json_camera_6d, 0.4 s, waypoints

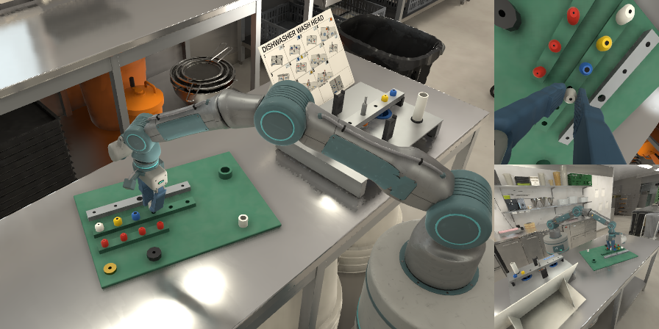R -268 101 1404, -7 72 69, -69 -54 48, 20. Base. Camera 1041, 1 -77 -64
{"arm": {"position": [-0.268, 0.101, 1.404], "rotation": [-0.718, 0.447, -0.535, -0.693, -0.537, 0.481], "gripper": 0.020}, "base": [0.000, 0.000, 0.000]}

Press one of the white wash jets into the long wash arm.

{"arm": {"position": [-0.143, 0.012, 1.426], "rotation": [-0.717, 0.446, -0.535, -0.693, -0.538, 0.480], "gripper": 0.000}, "base": [0.000, 0.000, 0.000]}
